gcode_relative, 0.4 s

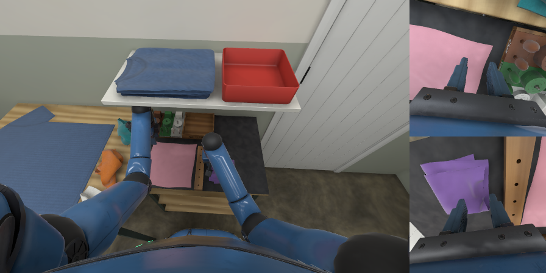R 459 -27 65, 8 -10 -99, 0 100 -10, 43. L 588 296 72, 0 0 -100, 100 0 0, 38. Head 3 54. Camera 103 4 794, 58 3 -81, 5 -100 0

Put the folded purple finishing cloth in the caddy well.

T1 G91 G1 X-0.8 Y0.0 Z-11.3 A-0.6 B1.5 C0.1 S42.6
T2 G91 G1 X0.0 Y0.0 Z0.0 A0.0 B0.0 C0.0 S38.5
